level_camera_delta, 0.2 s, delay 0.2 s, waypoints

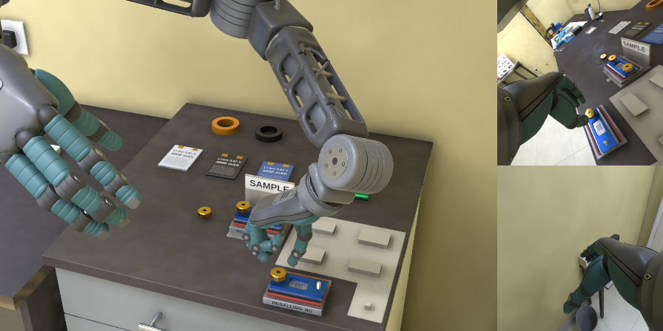R -112 304 485, 68 72 11, 25 -10 -96, 96, tips 15 -12 123, 21 106 124, 4 106 125, -13 107 122. L 43 667 817, -1 100 1, 92 1 -39, 26, tips 15 -26 124, 24 -67 125, 6 -67 126, -10 -40 66. Base. Camera 1547, 0 53 85, 100 1 0

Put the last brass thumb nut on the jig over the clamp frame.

R500500500 L500499500500500499501t500501500i500500500m500500499r500500500 B500499500
